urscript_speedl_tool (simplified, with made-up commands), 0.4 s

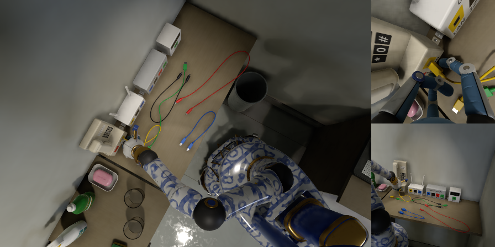R -275 1312 68, -51 80 31, 70 60 -38, 33, tips 0 28 103, 20 11 147, -21 10 147. Base. Camera 1360, -1 99 11, 100 1 0

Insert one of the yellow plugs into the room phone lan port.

speedl(in_tool([0.000, 0.005, -0.005, 0.00, 0.00, 0.00]), a=5)
rq_move(203)
set_thumb([0.000, 0.000, 0.000])
set_index([-0.003, 0.001, -0.001])
set_middle([0.000, 0.000, 0.000])
set_base([0.000, 0.000, 0.000])
